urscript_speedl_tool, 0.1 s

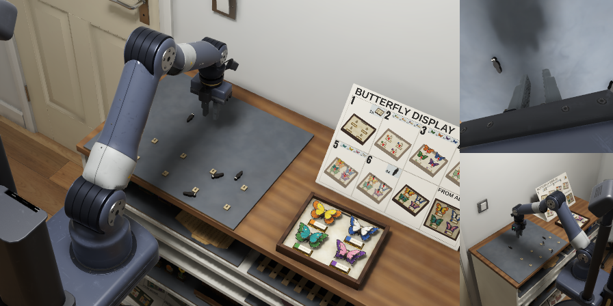R -14 1356 1462, 0 100 0, 88 0 -48, 23. Base. Camera 1443, 2 72 69, 100 -3 0

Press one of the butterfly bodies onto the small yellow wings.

speedl(in_tool([0.054, -0.210, 0.047, 0.00, 0.00, 0.00]), a=5)
rq_move(202)
set_base([0.000, 0.000, 0.00])
